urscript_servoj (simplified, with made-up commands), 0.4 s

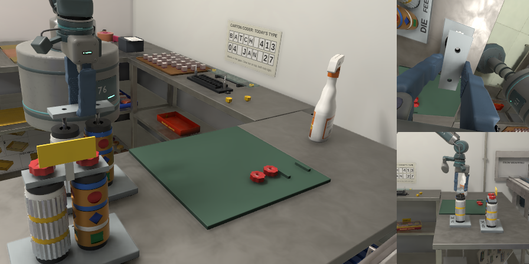R joints 38 41 87 -2 57 -105, 498 -375 210, -9 3 -100, -93 37 9, 41. Torso joints 249. Camera 1083 -844 477, -48 78 -41, 83 55 7
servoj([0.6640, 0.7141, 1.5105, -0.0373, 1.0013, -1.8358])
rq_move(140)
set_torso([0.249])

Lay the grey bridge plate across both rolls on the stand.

servoj([0.6648, 0.7372, 1.5094, -0.0373, 0.9805, -1.8357])
rq_move(167)
